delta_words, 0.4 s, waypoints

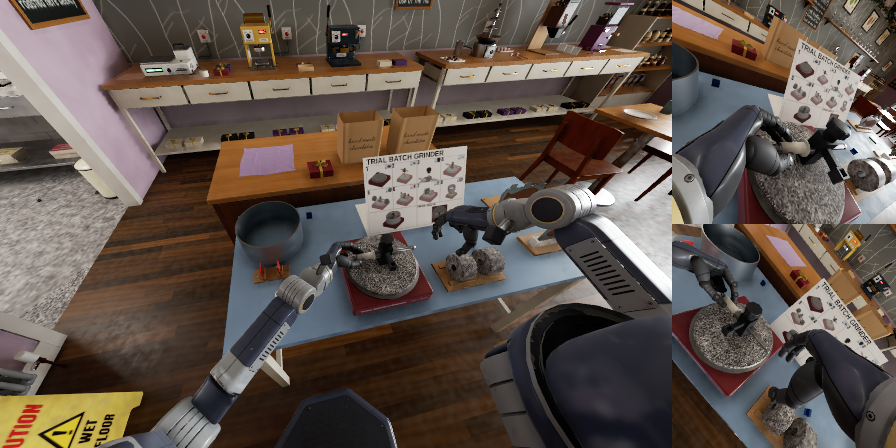R 291 456 359, 0 100 0, -53 0 85, 50, tips 15 14 124, 24 79 125, 6 79 125, -10 40 66, -22 39 59. L 72 557 385, 88 44 21, 23 0 -97, 13, tips 15 -32 124, 24 -60 125, 6 -60 125, -10 -42 59, -22 -41 53. Base. Camera 692, 0 73 68, 100 0 0

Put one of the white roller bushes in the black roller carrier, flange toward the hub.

R right 0 tipaway 0t500500500i500500500m500500500r500500500l500500501 L right 0 tipaway 0 open 7t500504500i500496500m500496500r500499499l500500500 B500500500
